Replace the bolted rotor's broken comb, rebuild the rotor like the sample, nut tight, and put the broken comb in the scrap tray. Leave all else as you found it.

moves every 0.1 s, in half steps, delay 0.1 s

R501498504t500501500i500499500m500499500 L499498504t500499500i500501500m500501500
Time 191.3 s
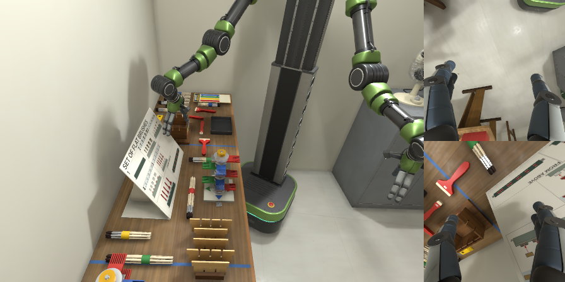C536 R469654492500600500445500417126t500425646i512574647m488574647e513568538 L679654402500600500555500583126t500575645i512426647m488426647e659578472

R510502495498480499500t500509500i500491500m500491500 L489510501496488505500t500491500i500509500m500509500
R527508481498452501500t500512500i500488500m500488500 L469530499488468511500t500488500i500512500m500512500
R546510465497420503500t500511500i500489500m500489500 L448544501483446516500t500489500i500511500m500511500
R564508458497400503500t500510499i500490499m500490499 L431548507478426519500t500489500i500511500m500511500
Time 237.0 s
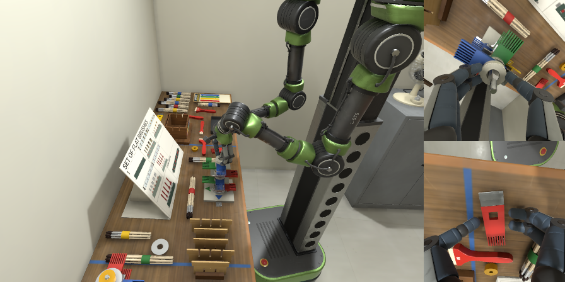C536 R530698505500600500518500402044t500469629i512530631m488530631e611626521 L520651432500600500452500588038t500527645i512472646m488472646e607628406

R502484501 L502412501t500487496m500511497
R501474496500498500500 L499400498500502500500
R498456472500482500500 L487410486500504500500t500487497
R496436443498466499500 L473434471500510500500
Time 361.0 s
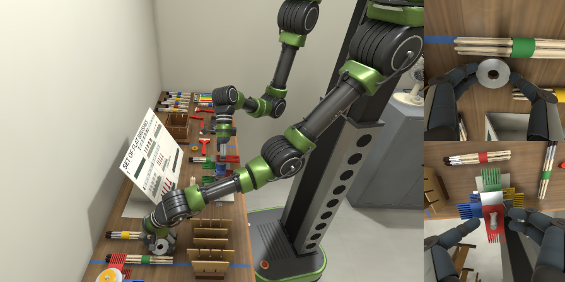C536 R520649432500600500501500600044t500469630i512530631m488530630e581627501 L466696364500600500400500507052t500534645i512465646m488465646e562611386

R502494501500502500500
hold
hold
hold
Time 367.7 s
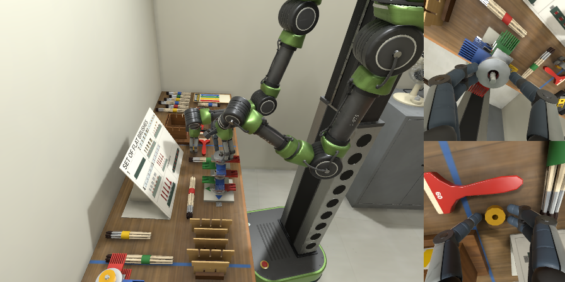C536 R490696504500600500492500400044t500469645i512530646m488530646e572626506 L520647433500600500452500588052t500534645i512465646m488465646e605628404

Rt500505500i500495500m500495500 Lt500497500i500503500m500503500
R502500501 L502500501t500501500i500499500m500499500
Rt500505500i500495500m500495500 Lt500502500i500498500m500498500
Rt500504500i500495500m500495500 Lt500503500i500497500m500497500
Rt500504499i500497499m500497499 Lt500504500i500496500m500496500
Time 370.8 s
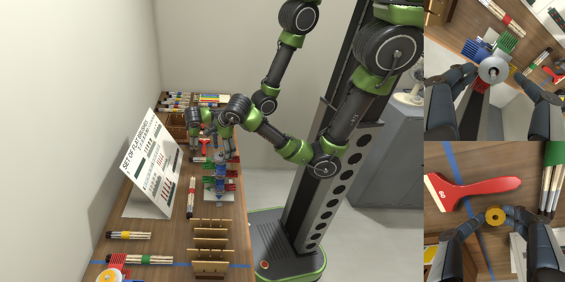C536 R490693504500600500493500400027t500478645i512522646m488522646e572626506 L520644432500600500452500588068t500543645i512458647m488458647e604628404

R516406430500444500500t500509497 L496444443501490504500
R529392408500426500500t500511497i500491498m500490498 L503452413502488507500
R539386395500412500500m500490497 L516466388500488508500
R548384387499404502500 L530482371500488508500
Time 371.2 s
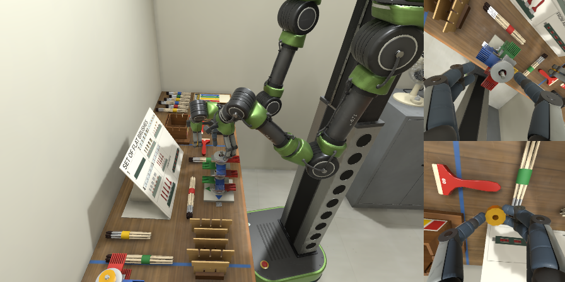C536 R493678493500600500525500403027t500478645i512522646m488522647e577627505 L519635422497600501447497585069t500543645i512458647m488458647e602628403

R552384382499400502500i500492497 L536492363498490508500
R556386381500398500500t500509497m500492497 L541502362496490505500
R556386381498398499500i500493498m500492498 L541504368496490505500
R556390379498396499500t500508498i500494498m500493498 L539508380496492505500
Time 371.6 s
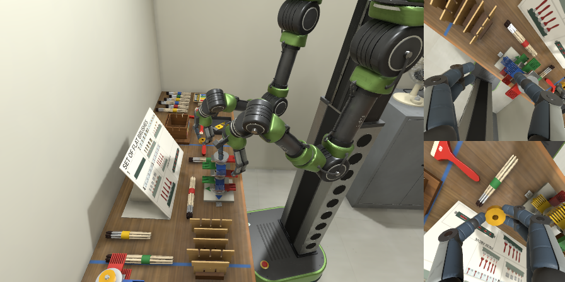C536 R502658472500600500575500434027t500478645i512521646m488522646e584628506 L525634399492600500442495581069t500543645i512458647m488458647e607628401

R556394379498396499500t500509497i500493498m500492498 L531506409497494503500
R557402377498398499500 L520504447
R556416379498400499500
R555432378498402499500
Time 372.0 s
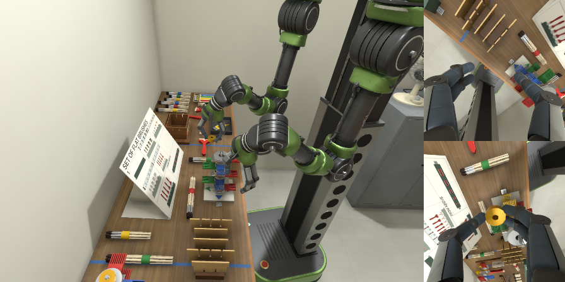C536 R511641452500600500599500488027t500478645i512522646m488522646e583628502 L529635385490600499440495579069t500543645i512458647m488458647e611628401

R553458384500410500500t500510497i500492498m500491497
R549484391500418500500
R540502414498438499500
R525508449499464498500
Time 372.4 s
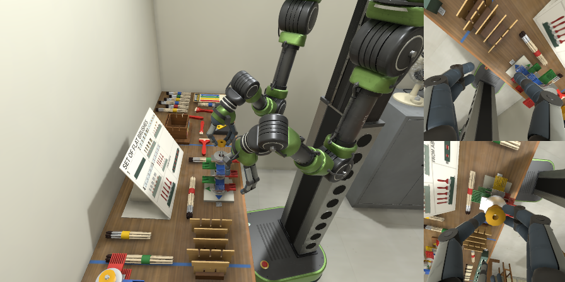C536 R520634432499600501592500540027t500478645i512522646m488522646e580627496 L529635384491600499439495579069t500543645i512458647m488458647e611628401

hold
L501498502
hold
R499498502498500499500
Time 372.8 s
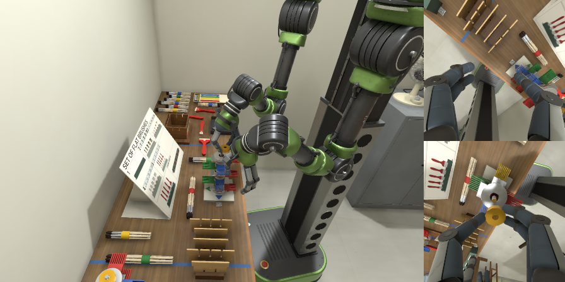C536 R522635428500600500587500549027t500478645i512522646m488522646e580626494 L529635384491600499439495579069t500543645i512458647m488458647e611628401

hold
hold
R501500502
R500502506
R497504510
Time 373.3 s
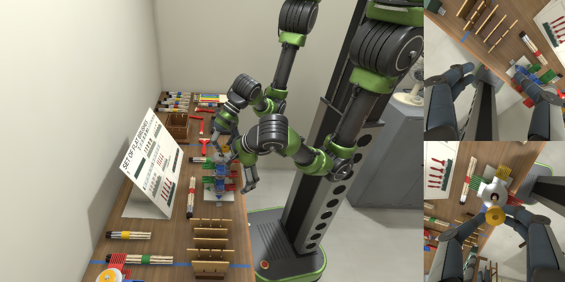C536 R522635428500600500587500549027t500478645i512522646m488522646e580626495 L529635384491600499439495579069t500543645i512458647m488458647e611628401

R497504512
R496504513
R496504513
R496504513
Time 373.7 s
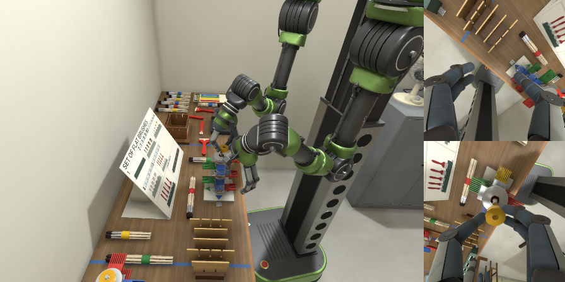C536 R521636429500600500587500549027t500478645i512522646m488522646e580627496 L529635384491600499439495579069t500543645i512458647m488458647e611628401

R496504513
R496504513
R497506510
R498508506
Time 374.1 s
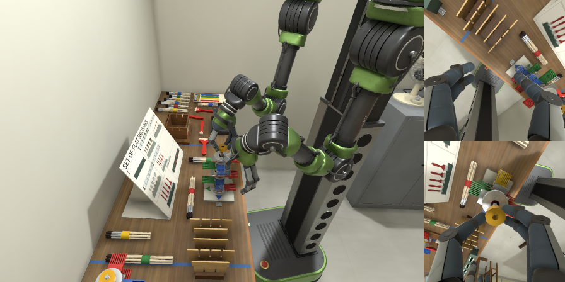C536 R520637431500600500587500549027t500478645i512522646m488522646e581627497 L529635384491600499439495579069t500543645i512458647m488458647e611628401

R501510502
R501510502
R501510502
R501510502
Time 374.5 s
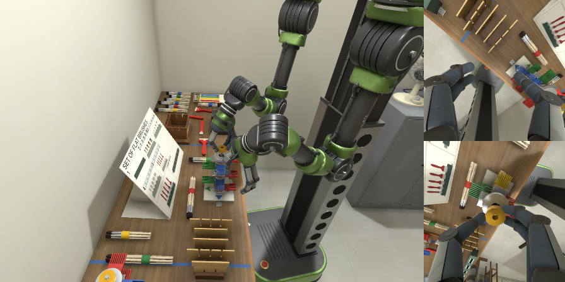C536 R519639432500600500587500549027t500478645i512522646m488522646e582627498 L529635384491600499439495579069t500543645i512458647m488458647e611628401

R502510501
R502510501
R502510501
R502510501
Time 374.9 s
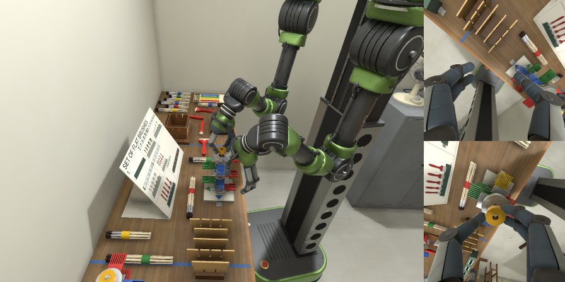C536 R519641432500600500587500549027t500478645i512522646m488522646e582627499 L529635384491600499439495579069t500543645i512458647m488458647e611628401

hold
R501504502
hold
hold
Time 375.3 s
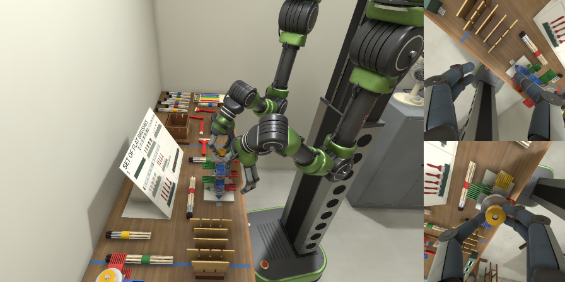C536 R519642432500600500587500549027t500478645i512522646m488522646e583627499 L529635384491600499439495579069t500543645i512458647m488458647e611628401

Rt500507498i500494498m500494498
R502498501t500502500i500498500m500498500
Rt500499500i500501500m500501500
Rt500498500i500502500m500502500
R502498501t500497500i500503500m500503500
Rt500496500i500505500m500504500
Rt500494500i500507500m500506500
Rt500495500i500505500
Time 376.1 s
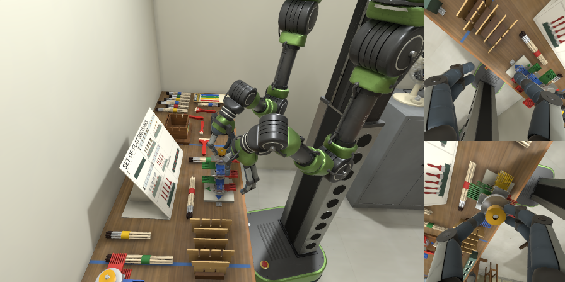C536 R519642432500600500587500549034t500474645i512525647m488526646e583627499 L529635384491600499439495579069t500543645i512458647m488458647e610628401

Rt500496500m500503500
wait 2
R501500502
R506500495
R522500469
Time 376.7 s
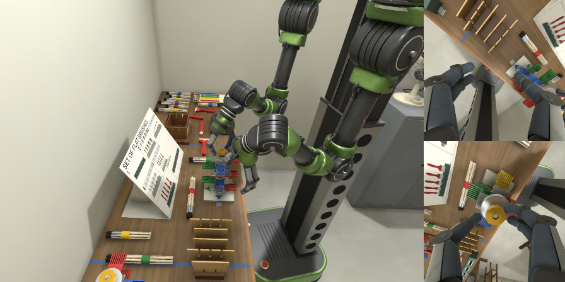C536 R519642432500600500587500549045t500469645i512530647m488530646e583627499 L529635384491600499439495579069t500543645i512458647m488458647e611628401

R539500453
R549500483
R542500533
R514500573500500500500
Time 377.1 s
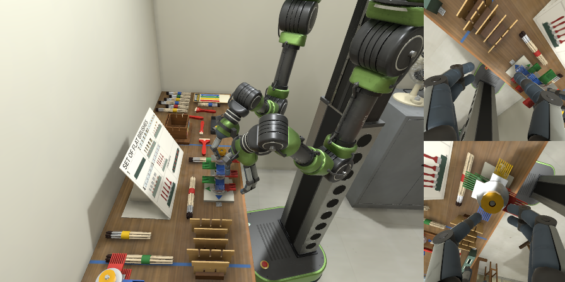C536 R524642427500600500587500549045t500469645i512530647m488530646e583627498 L529635384491600499439495579069t500543645i512458647m488458647e611628401

R479498586
R442500570
R427502543t500514499
R429500492t500514499
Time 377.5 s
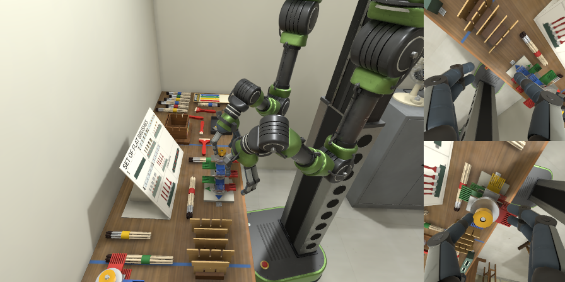C536 R522642437500600500587500550054t500459646i512530647m488530646e587628504 L529635384491600499439495579069t500543645i512458647m488458647e611628400

R448498449t500504500
R484498420t500499500
R523498415
R558498432t500498500m500488499
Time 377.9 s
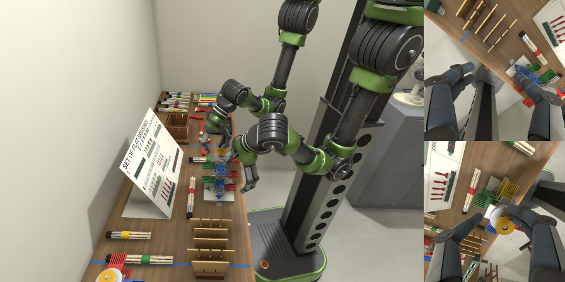C536 R513642434501600501587499550049t500470645i512530647m488542647e580627498 L529635385491600498440496580069t500543645i512458647m488458647e610628401

R576498460m500482498
R574500509i500486498m500492499
R558500552i500493499m500498500
R519500583i500498500m500502501
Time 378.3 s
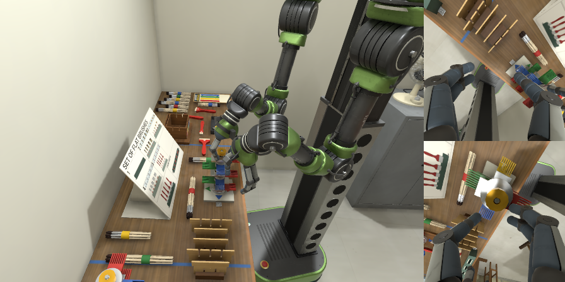C536 R523642425500600500587500550045t500468645i512532647m488529646e582627497 L529635384491600499439495579069t500543645i512458647m488458647e610628401

R480498588
R442500570i500501500
R427502541t500515499i500501500
R430500490t500513499
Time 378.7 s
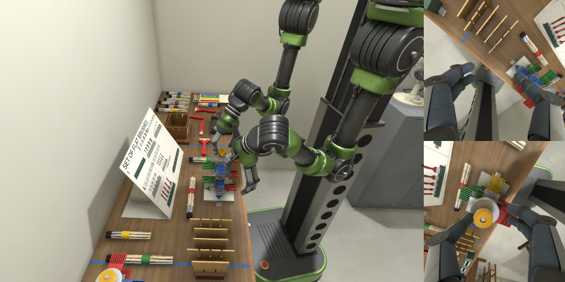C536 R522643437500600500587500550054t500459646i512530646m488530647e587628504 L529635384491600499439495579069t500543645i512458647m488458647e611628400

R449498447t500504500
R486498421t500499500
R523498415
R558498432m500487499
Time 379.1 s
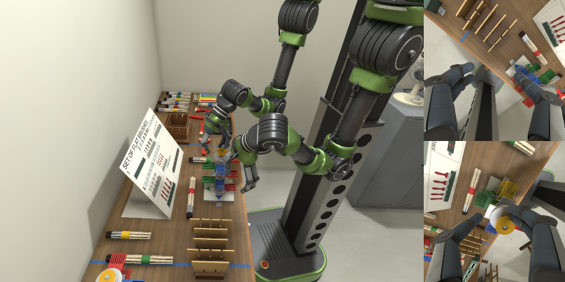C536 R513643433501600500587499550049t500470645i512530646m488542648e580627498 L529635385491600498440496580069t500543645i512458647m488458647e611628401

R576498460m500482498
R574500509i500486499m500492499
R557500554m500499499
R519500583i500498500m500502500
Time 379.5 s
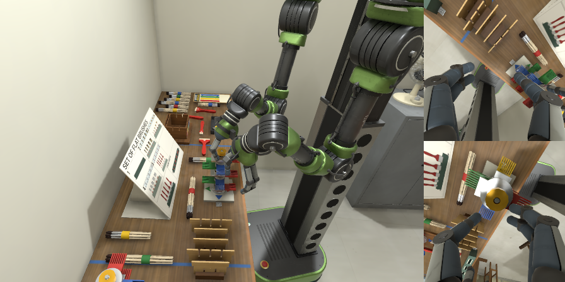C536 R524643425500600500587500550045t500468645i512532647m488528646e582627497 L529635384491600499439495579069t500543645i512458647m488458647e610628401

R480498588
R442500570i500501500
R427502541t500515499
R430500490t500514498
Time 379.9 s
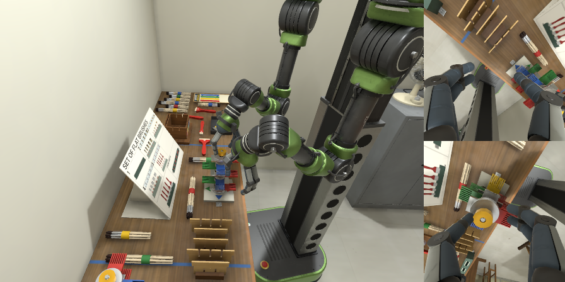C536 R522643437500600500587500550054t500459646i512530646m488530646e587628504 L529635384491600499439495579069t500543645i512458647m488458647e611628400

R449498447t500504499
R486498421t500499500
R523498415
R558498432m500487499
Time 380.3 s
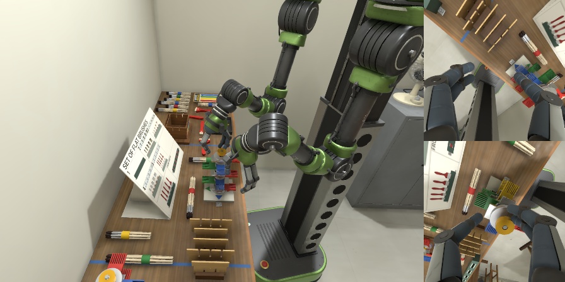C536 R513643433501600500587499550049t500470645i512530646m488542647e580627498 L529635385491600498440496580069t500543645i512458647m488458647e610628401

R574498455m500483499
R556498479i500486498m500492499
R533500495i500493499m500499500
Ri500498500
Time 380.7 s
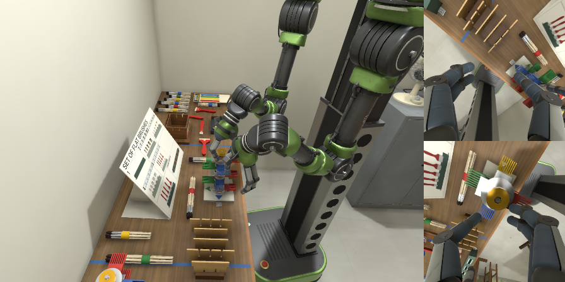C536 R523643424500600500587500550045t500469645i512532647m488529646e582627496 L529635384491600499439495579069t500543645i512458647m488458647e610628401

hold
Ri500501500
Ri500501500
Rm500501500
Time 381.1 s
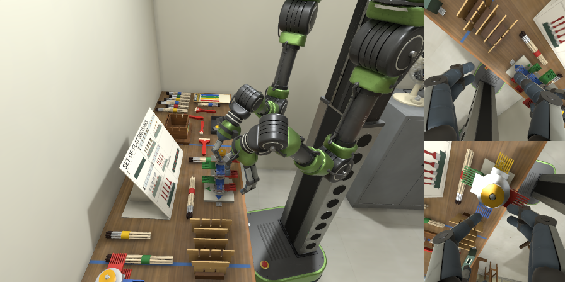C536 R524643424500600500587500549044t500469645i512530646m488530646e582627496 L529635384491600499439496579069t500543645i512458647m488458647e610628400

R507500506
R518500532
R526500560
R507498583
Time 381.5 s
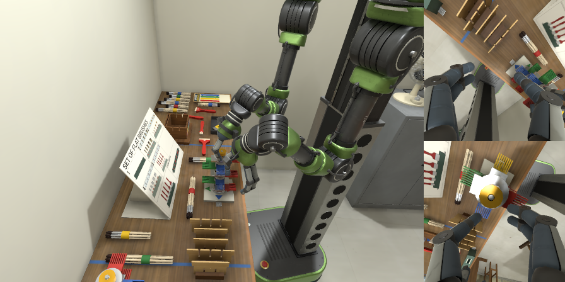C536 R525643425500600500587500549045t500469645i512530646m488530646e583627498 L529635384491600499439495579069t500543645i512458647m488458647e611628401

R477498585
R442500570
R427502541t500515499
R431500492t500514499
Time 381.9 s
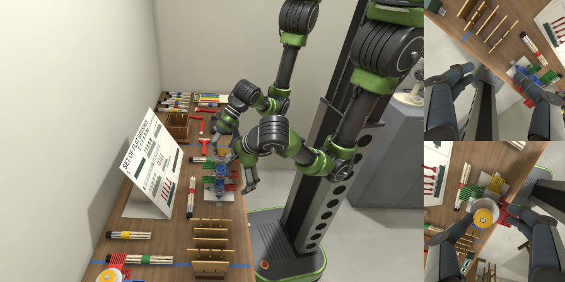C536 R522643437500600500587500550054t500459646i512530646m488530646e587628504 L529635384491600499439495579069t500543645i512458647m488458647e611628400

R449498447t500504499
R486498419t500499500
R523498415
R558498432m500488499
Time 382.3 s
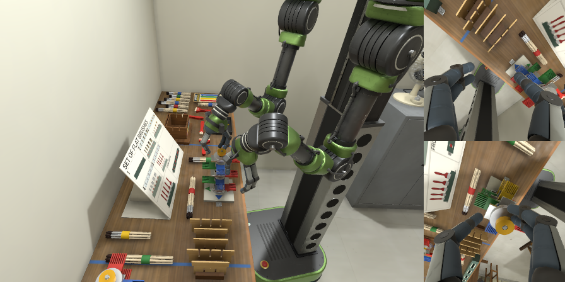C536 R513643433501600500587499550049t500470645i512530646m488542647e580627498 L529635385491600498440496580069t500543645i512458647m488458647e610628401

R576498460m500483499
R574500509i500486499m500492499
R557500554m500498500
R519500583i500498500m500501500
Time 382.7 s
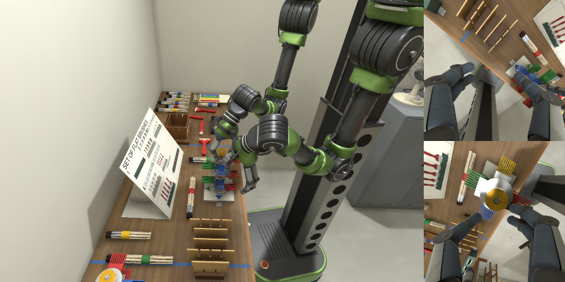C536 R524643425500600500587500550045t500469645i512532647m488529646e583627497 L529635384491600499439495579069t500543645i512458647m488458647e610628401

R480498588
R442500570
R425502541t500515499i500501500
R430500490t500514498
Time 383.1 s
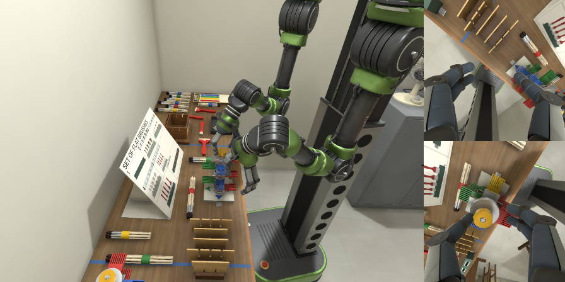C536 R522643437500600500587500550054t500459646i512529646m488530646e587628505 L529635384491600499439495579069t500543645i512458647m488458647e611628400

R449498447t500504499
R486498421t500499500
R523498415
R558500432m500487499
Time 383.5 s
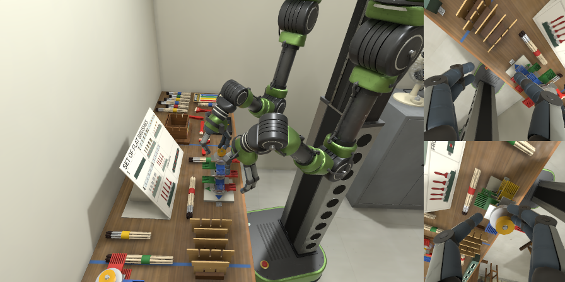C536 R513643433501600500587499550049t500470645i512530646m488542647e580627498 L529635385491600498440496580069t500543645i512458647m488458647e610628401

R576498460m500482499
R574498509i500486499m500492500
R557500554m500499500
R519500583i500498500m500502500
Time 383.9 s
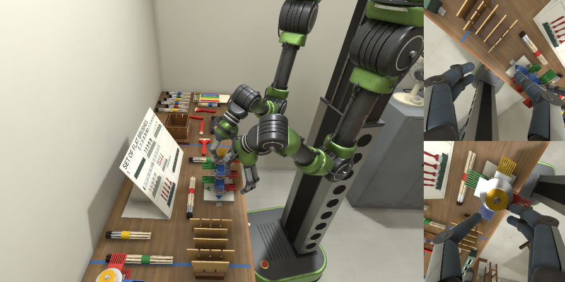C536 R524643425500600500587500550045t500469645i512532647m488528646e583627497 L529635384491600499439495579069t500543645i512458647m488458647e610628401

R480500588i500501500
R442500570
R427502541t500515499
R430500490t500513499
